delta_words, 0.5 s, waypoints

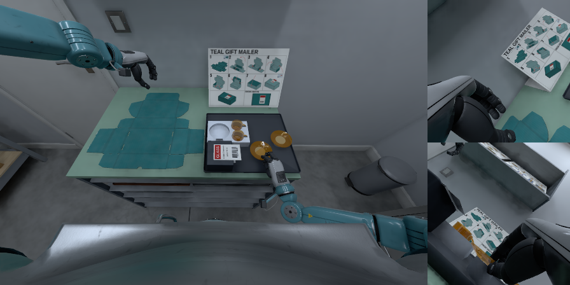R 222 560 290, -14 56 82, -10 -83 55, 0, tips 15 40 124, 20 53 126, 4 54 125. L -238 315 488, 7 98 19, -33 21 -92, 30, tips 15 -24 124, 21 -69 126, 4 -69 126. Base. Head 0 56. Camera 605, 0 83 56, 100 0 0

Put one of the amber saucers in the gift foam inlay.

R right 6 up 77 near 30 tipaway 5 tipleft 1t502516494i500487495m501495497 L right 0t500500500i500500500m500500500 B500500500 E501499
